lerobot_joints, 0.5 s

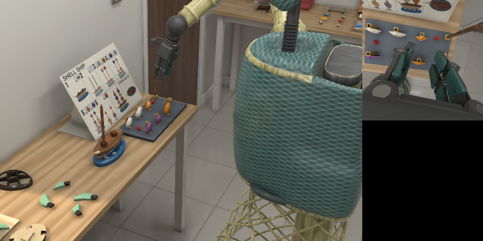R joints 150 46 20 128 92 47 71, 638 -304 219, 31 -2 -95, -13 -99 -2, 40. Torso joints 610. Base. Camera -231 1483 1134, 34 -79 -50, -91 -41 2
{"j1.pos": 150.1, "j2.pos": 45.9, "j3.pos": 20.2, "j4.pos": 128.1, "j5.pos": 92.4, "j6.pos": 46.5, "j7.pos": 71.0, "grip.pos": 36, "t1.pos": 609.9, "forward.pos": 0.0, "left.pos": 0.0, "turn_left.pos": 0.0}

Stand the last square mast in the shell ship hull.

{"j1.pos": 153.1, "j2.pos": 54.4, "j3.pos": 14.9, "j4.pos": 120.8, "j5.pos": 94.8, "j6.pos": 47.6, "j7.pos": 50.3, "grip.pos": 36, "t1.pos": 609.9, "forward.pos": 0.0, "left.pos": 0.0, "turn_left.pos": 0.0}
